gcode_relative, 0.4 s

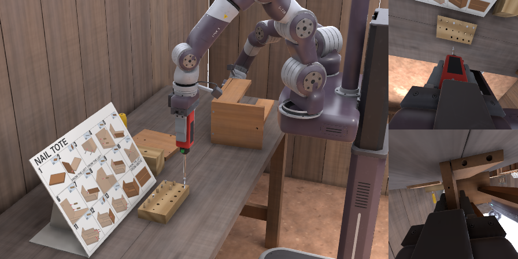R 431 -275 830, -6 92 -38, -100 -6 0, 32. L 346 415 1016, 2 1 -100, 0 -100 -1, 46. Base. Camera -168 1684 1663, 32 -85 -42, -93 -36 0

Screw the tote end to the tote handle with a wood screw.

T1 G91 G1 X-0.5 Y0.3 Z0.7 A0.0 B0.0 C0.0 S40.5
T2 G91 G1 X-0.4 Y0.3 Z-0.9 A0.2 B-0.4 C0.0 S36.1
